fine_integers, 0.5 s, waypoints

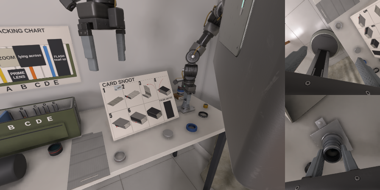R 216 -591 67, 0 0 -100, 50 -87 0, 37. L 384 -49 425, 0 0 -100, 0 -100 0, 110. Base. Camera 160 239 492, 37 -82 -43, -91 -40 -3
21609,-59144,6673,30319,8058,33,3675,38389,-4948,42525,-31404,-8,13,11000,0,0,0

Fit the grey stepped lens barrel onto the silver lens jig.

21690,-59327,6273,30327,8062,28,22,38442,-4870,42429,-31407,-12,13,11000,-20,-1,-1
